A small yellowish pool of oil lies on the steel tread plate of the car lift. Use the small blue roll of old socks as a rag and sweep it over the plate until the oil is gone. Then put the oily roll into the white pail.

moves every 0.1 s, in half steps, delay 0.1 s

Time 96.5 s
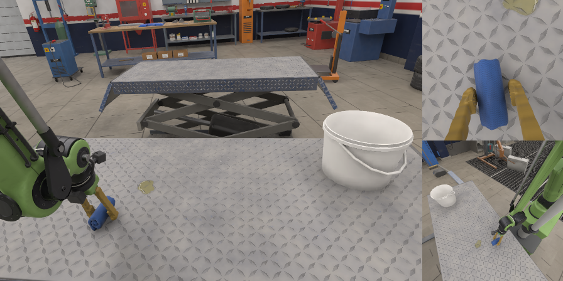C529 R419634384493594532599510492046e412460306

R512486513500506500490
R529478528500510500490
R553474547500516500490
R570476562499522498500
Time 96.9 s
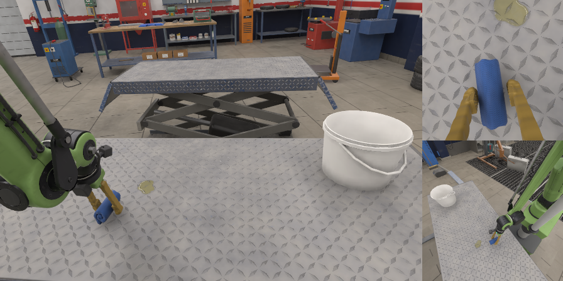C529 R425630390495595532598510485043e413459304

R579484571500524497500
R580496572502522499500
R579508571502522499500
R572516566502520499490
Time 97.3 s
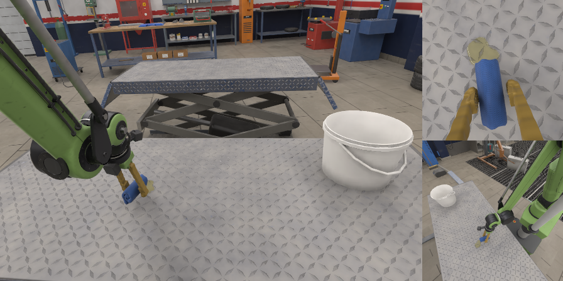C529 R442629405500595532594511469042e419462309

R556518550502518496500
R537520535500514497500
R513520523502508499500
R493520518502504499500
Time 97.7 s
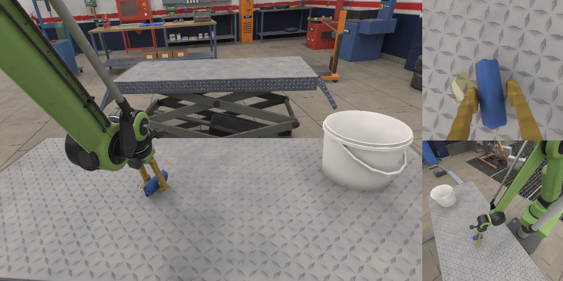C529 R451634414504595532591510459041e423467317

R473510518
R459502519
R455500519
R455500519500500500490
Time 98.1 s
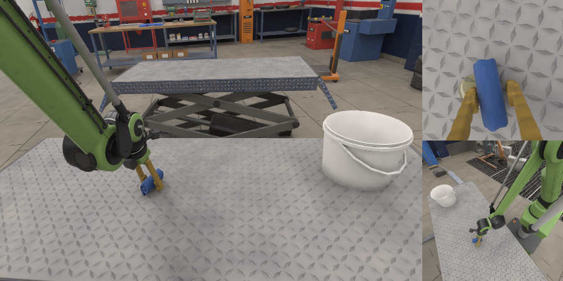C529 R444635417505595532591509459040e420468320

R453500521
R453500521
R456500521
R457500523
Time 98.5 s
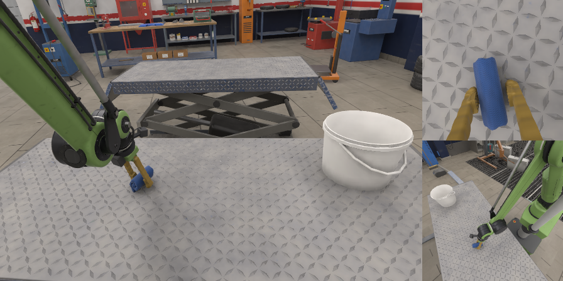C529 R435635421505595532591509459039e416469322

R459500526
R472500529501500502500
R501500527
R532500519
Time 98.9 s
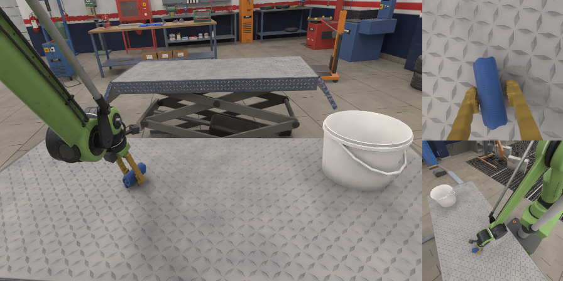C529 R430635427505595532591510459039e413471325

R558498496
R573498474
R578498464
R570500460
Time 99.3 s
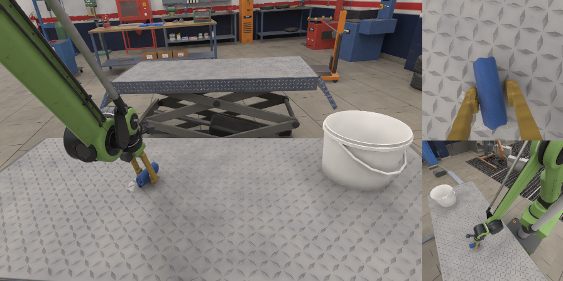C529 R445635424504594533590511459039e421470323

R541498449
R508498441
R473498451
R447500470
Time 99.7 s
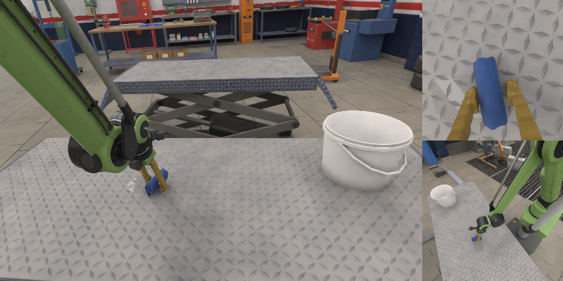C529 R448635413504594533590510459039e422467318

R429500499
R423500524
R421500538
R421498538
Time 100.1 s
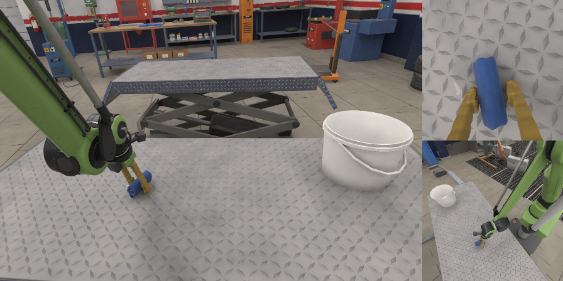C529 R433635416505595532590509458039e415468320

R422498539
R431500542
R464500552
R502500556
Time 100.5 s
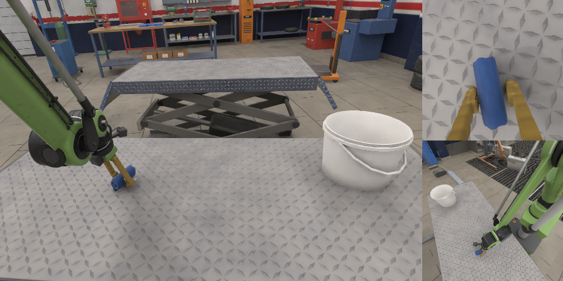C529 R420635425505595532591509458039e408470324

R537500542
R558498516
R570498490
R574498472
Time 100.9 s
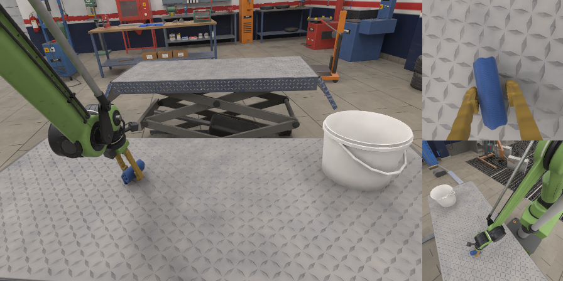C529 R431635430504595532590510459039e414472326

R576494465
R571486468
R553470477
R532460489
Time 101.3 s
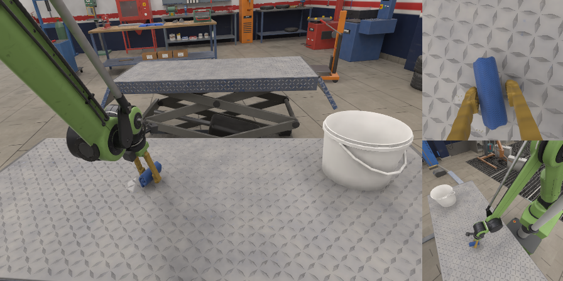C529 R446632423504594533591511459039e421469320

R513472498
hold
hold
hold
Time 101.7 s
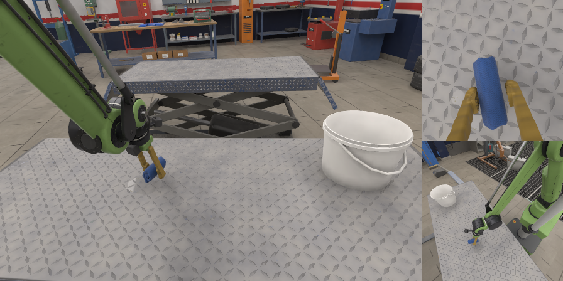C529 R448629423504594532590510459039e421467317

R499498498
hold
R497498500
hold
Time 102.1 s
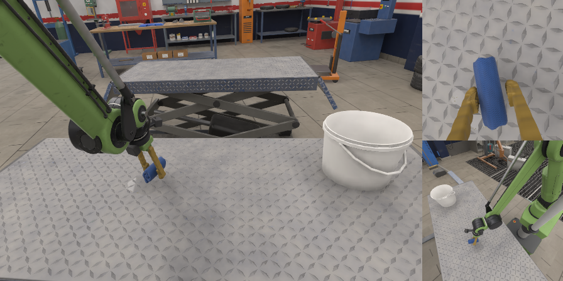C529 R448629423504594533590510459039e421467317

R497498500
hold
hold
R502496499500502500500
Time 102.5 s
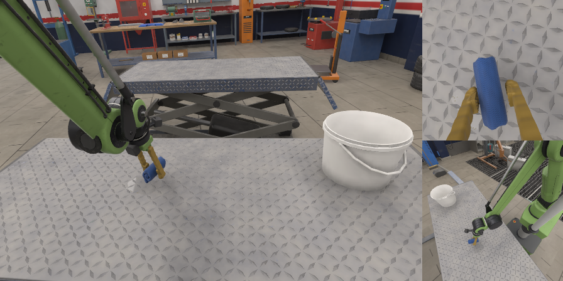C529 R448628423504594532590510459039e421467317

R523484500500508500500
R547470502500514503500
R574458502501522504500
R591452501502526503500
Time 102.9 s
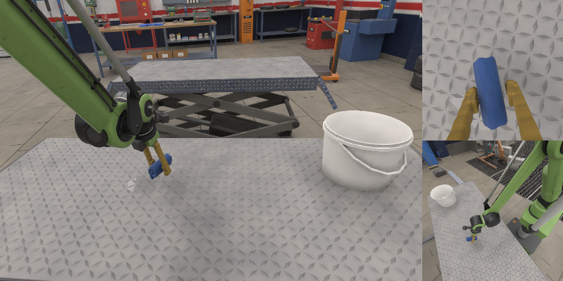C529 R458623423505595532586512450039e423465314

R600452502502528503500
R602456505502530503500
R604458504502530503500
R604458501502528503500
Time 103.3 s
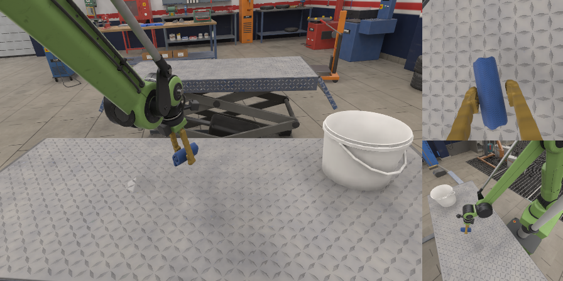C529 R480613424508595531573516433039e430464309

R605460503502528503500
R604460504502530503500
R604460504502530503500
R604460504504528502500
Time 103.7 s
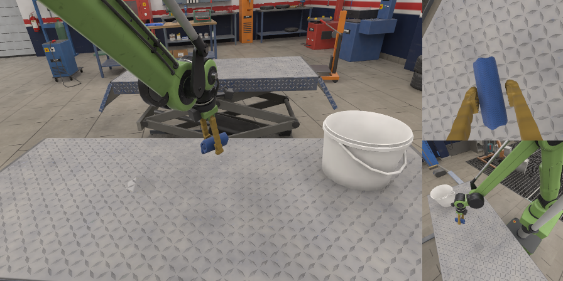C529 R503605425511595530556519420039e436464307

R605462503504528502500
R605460503502530503500
R605460503502530503500
R604460504504528502500
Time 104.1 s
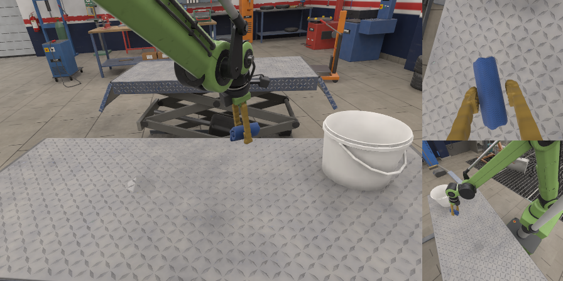C529 R526597425513595529537522410039e444467307

R604462504504528502500
R605462503502530503500
R605462503504530502500
R605462503504528502500
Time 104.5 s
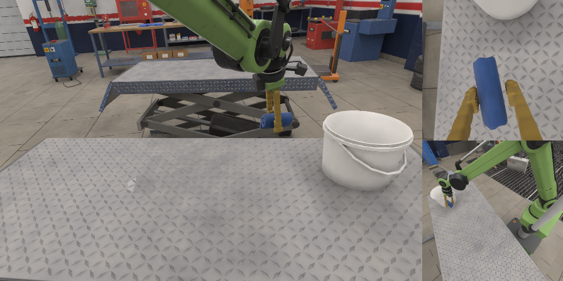C529 R549589426516595527516525405039e452471309

R605464503504528502500
R606468505504528502500
R608474503504530502500
R608482503505530504500
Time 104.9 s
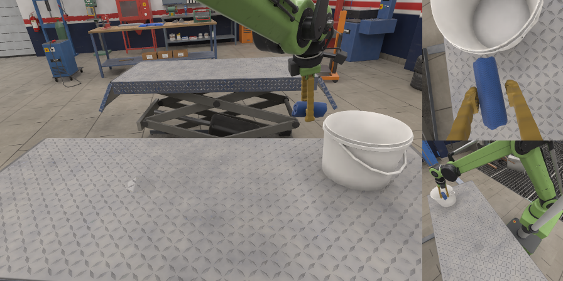C529 R572582427519595526495527404039e463480312

R611496504505532504500
R605508503505532504500
R585518503504528505500
R560522502502522503500
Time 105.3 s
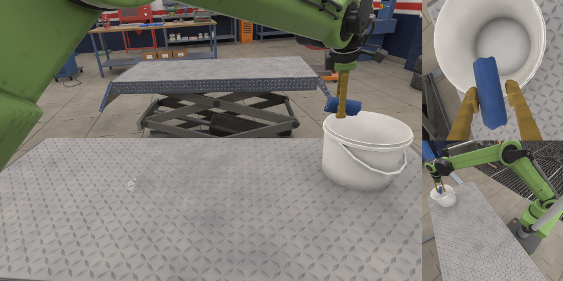C529 R595584428519595524472528408039e476494317

R530514500
R508504501502504499500
hold
hold
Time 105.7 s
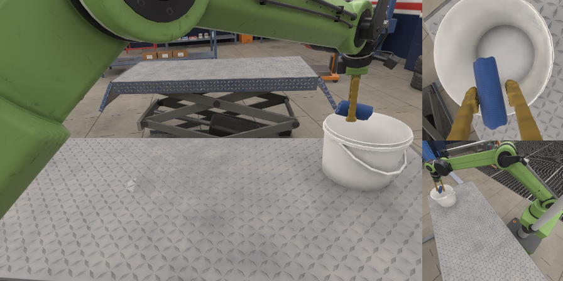C529 R599586428520595524467529410039e479497318

hold
hold
R496496501
hold
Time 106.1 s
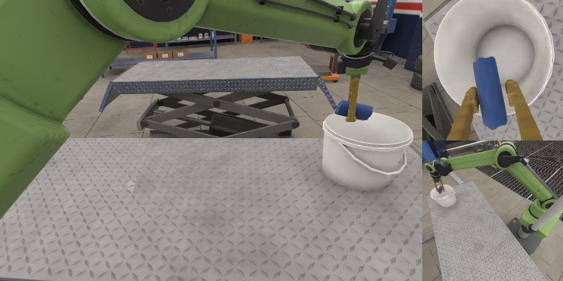C529 R599586428520595523467529410039e479497318

R496496501
R498496501
R498496501
hold
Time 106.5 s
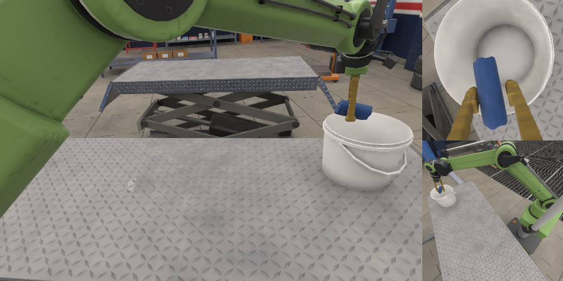C529 R599586428520595523467529410039e479497318

R507506500500504500500
R526522501501512502500
R537548502502518503500
R537574499504524505500
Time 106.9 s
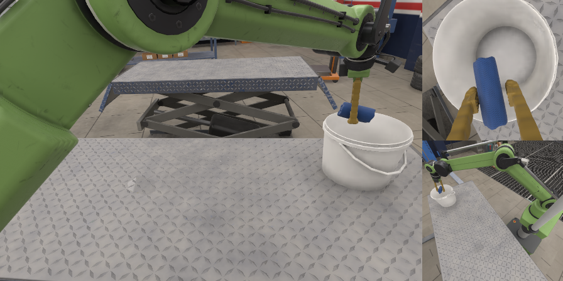C529 R603591428520595523460529413039e482503320

R534590499504528505500
R533594497502530506500
R533596497502528506500
R532594499504528505500
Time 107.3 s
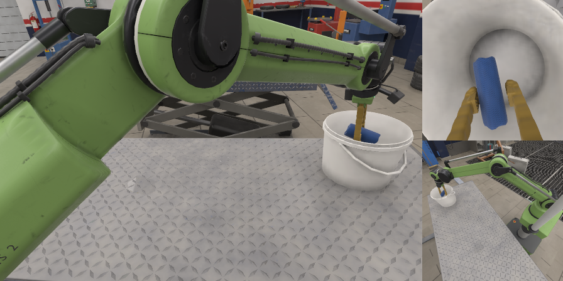C529 R611612428521596520442529424039e489517324

R527586499502526503500
R517570500502522503500
R509550498501516502500
R504536499501512502500
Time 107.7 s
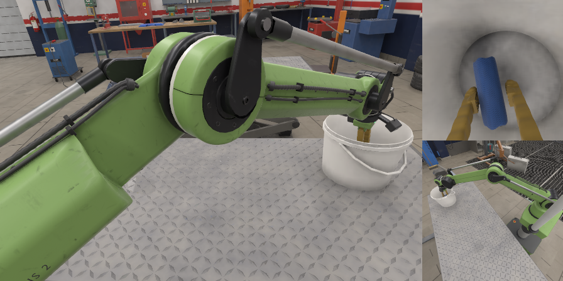C529 R616628428521596519429528435039e494529327

R500522500501508502500
R498508501
hold
hold
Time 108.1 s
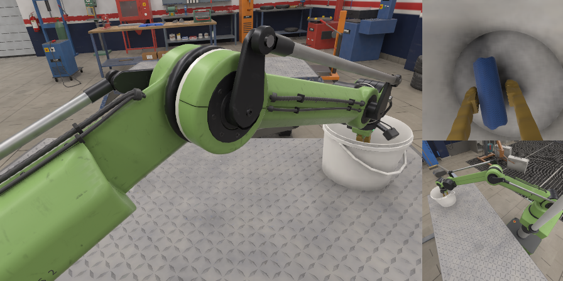C529 R616631428521596518427528438039e494531327

hold
hold
R499498498500500500540
R499498498500500500540
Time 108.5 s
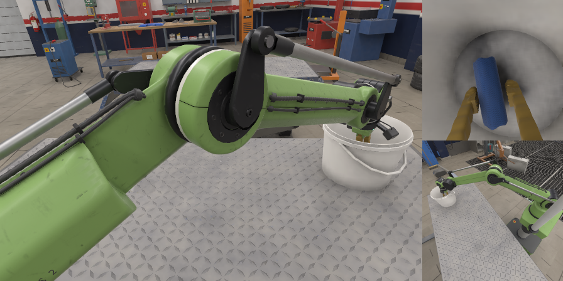C529 R616631428521596518427528438039e494531327

R498496501500500500540
R498496501500500500540
R498498501500500500535
hold
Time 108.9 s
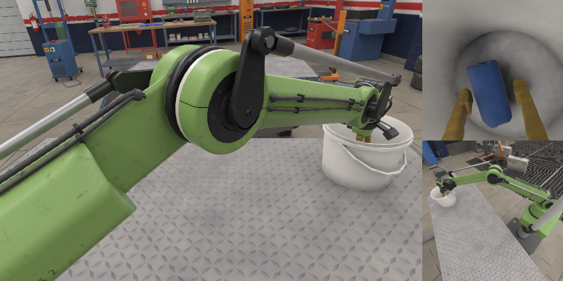C529 R616631428521596518427528438075e495531327

hold
hold
R499492498
R496474498
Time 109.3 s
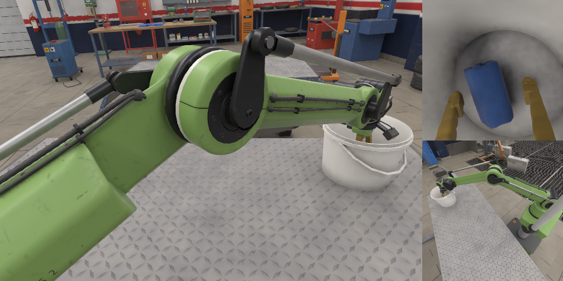C529 R616631428521596518427528438088e494531327

R494452495
R490428493
R488410491499500498503
R483398488
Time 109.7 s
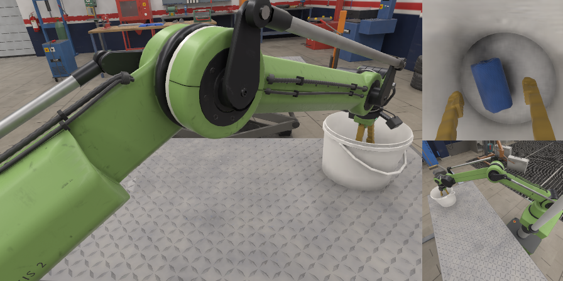C529 R614617426521596518427528438088e492522325

R478394484500500500505
R477392483
R475392481
R475392481
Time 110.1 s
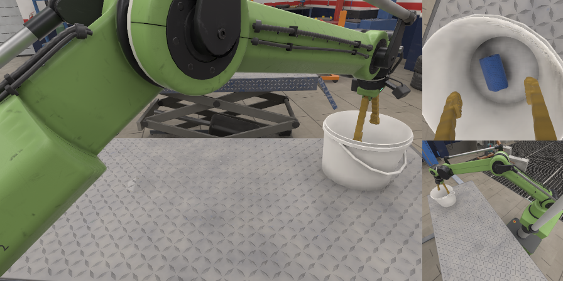C529 R610595422521596518427528438093e486507320

R475396481500500500503
R481414485
R486436491
R491464494
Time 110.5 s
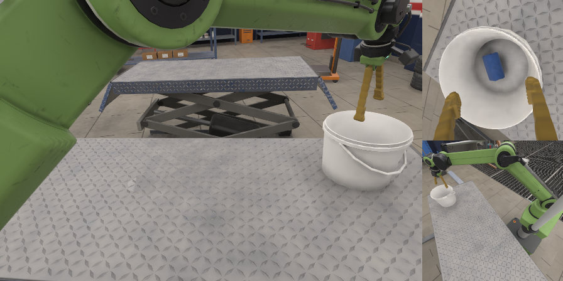C529 R606577419521596518427527438096e481497316

hold
hold
hold
hold
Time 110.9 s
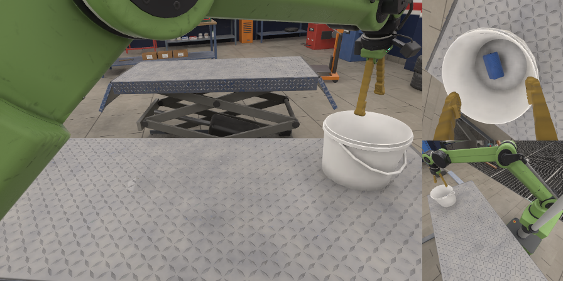C529 R605575419521596518427527438096e480496315

hold
hold
hold
hold
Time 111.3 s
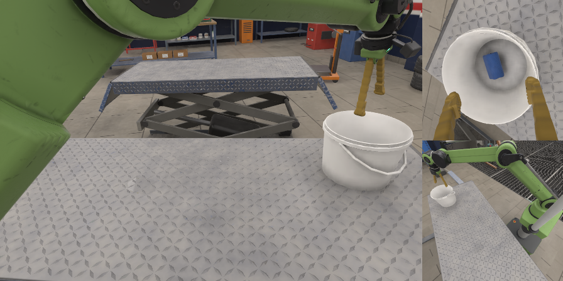C529 R605575419521596518427527438096e480496315

hold
hold
hold
hold
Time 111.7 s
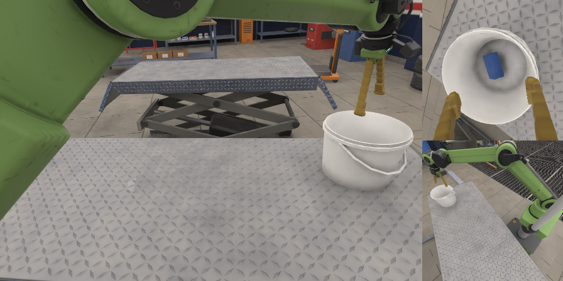C529 R605575419521596518427527438096e480496315

hold
hold
hold
hold
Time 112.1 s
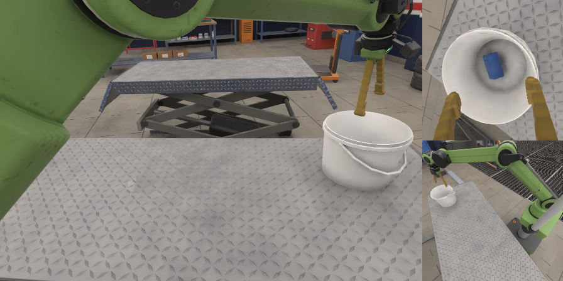C529 R605575419521596518427527438096e480496315

hold
hold
hold
hold
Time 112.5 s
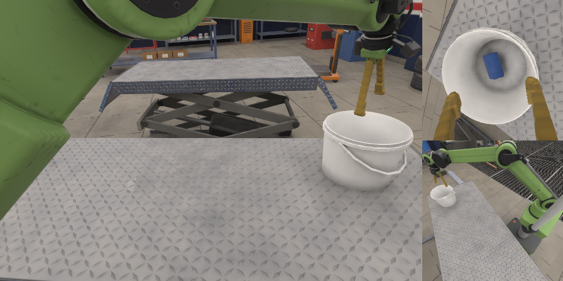C529 R605575419521596518427527438096e480496315

done
